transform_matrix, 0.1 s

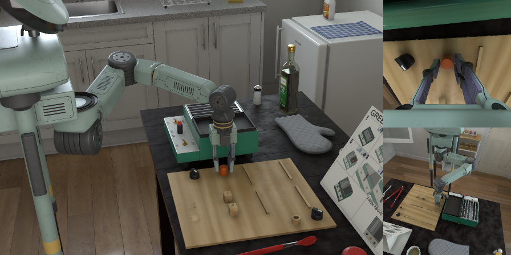R 684 57 43, 0 -1 -100, 98 -20 0, 33. Base. Camera 150 -1312 939, 27 85 -45, 95 -31 -4
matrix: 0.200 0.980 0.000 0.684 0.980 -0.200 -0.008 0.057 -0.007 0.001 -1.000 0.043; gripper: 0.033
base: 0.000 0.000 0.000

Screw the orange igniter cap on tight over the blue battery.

matrix: 0.200 0.980 0.001 0.684 0.980 -0.200 -0.007 0.057 -0.007 0.002 -1.000 0.043; gripper: 0.001
